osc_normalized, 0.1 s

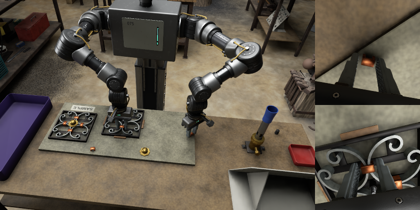R 493 -41 903, 1 0 -100, 6 -100 0, 30. L 470 310 898, 0 0 -100, 71 -70 0, 31. Base. Camera 1251 243 1798, -72 -10 -68, -16 99 2

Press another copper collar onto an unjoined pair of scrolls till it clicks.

[0.016, -0.011, 0.064, -0.001, 0.000, 0.014, 0.36, -0.003, 0.002, -0.004, 0.000, 0.000, 0.000, 0.83, 0.000, 0.000, 0.000]
